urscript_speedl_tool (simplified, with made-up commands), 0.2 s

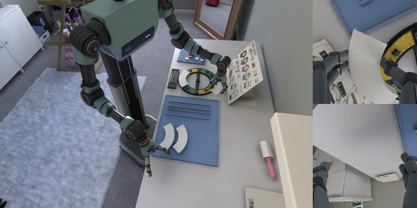R -64 984 411, 41 83 -36, 66 0 75, 126, tips 0 -75 146, 12 74 147, -12 74 147. L 352 1038 964, -1 100 0, -77 0 64, 51, tips 0 34 145, 12 -33 146, -12 -34 147. Base. Camera 1121, -6 77 64, 100 8 0

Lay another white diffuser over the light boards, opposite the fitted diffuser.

right: speedl(in_tool([0.001, 0.001, -0.002, 0.00, 0.00, 0.00]), a=5)
right: rq_move(0)
right: set_thumb([0.000, 0.000, 0.000])
right: set_index([0.000, 0.000, 0.000])
right: set_middle([0.000, 0.000, 0.000])
left: speedl(in_tool([-0.002, 0.001, 0.000, 0.00, 0.00, 0.00]), a=5)
left: rq_move(183)
left: set_thumb([0.000, 0.000, 0.000])
left: set_index([0.000, 0.000, 0.000])
left: set_middle([0.000, 0.000, 0.000])
set_base([-0.111, 0.135, 0.36])
